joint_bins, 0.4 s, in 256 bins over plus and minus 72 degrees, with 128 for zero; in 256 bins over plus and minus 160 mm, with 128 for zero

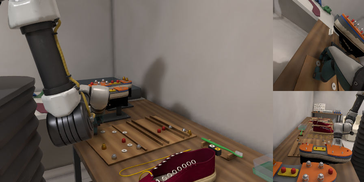R joints -6 13 102 23 -60 -16, 413 -269 3, 0 0 -100, 96 28 0, 17, tips 17 25 106, 17 70 107, 6 43 74, -10 40 66, -21 39 60. Torso joints 419. Base. Camera -530 -368 418, 97 -10 -24, -10 -99 -1

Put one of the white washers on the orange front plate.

128 128 128 128 128 128 36 128 131 128 129 124 128 128 128 128 128 128 128 128 128 128 128 128 128 128
